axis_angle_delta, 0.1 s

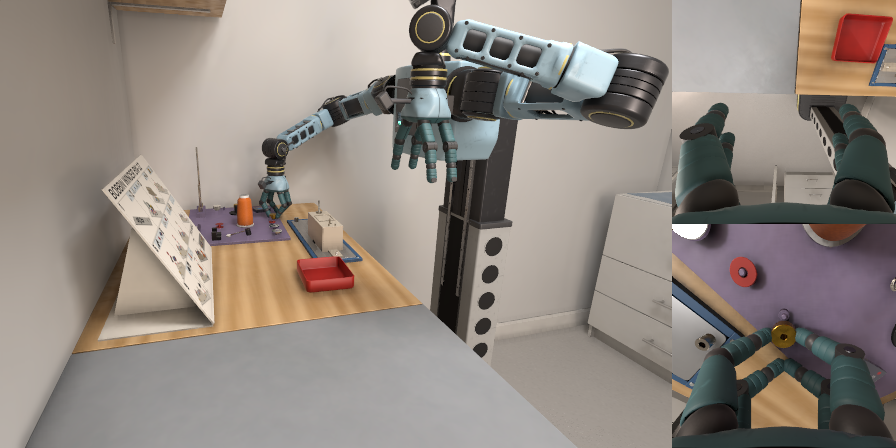R 414 -371 25, 1 0 -100, 72 -69 1, 18, tips 19 -17 130, 19 17 130, -19 6 127, -19 -5 127. L 286 360 293, 0 0 -100, 0 -100 0, 112, tips 19 66 131, 19 -66 131, -19 -66 131, -19 66 131. Base. Camera 658 1001 406, -30 -91 -29, -95 31 2

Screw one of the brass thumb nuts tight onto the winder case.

right position: 0.0 0.0 1.6; gripper: 0.3; thumb: -0.1 1.5 -0.6; index: 0.0 -2.4 -1.1; middle: 0.0 -1.2 -0.6; ring: 0.0 1.2 -0.7
left position: 0.0 0.0 0.0; rotation: 0.03 -1.00 -0.02 0.1
base: 0.0 0.0 0.0
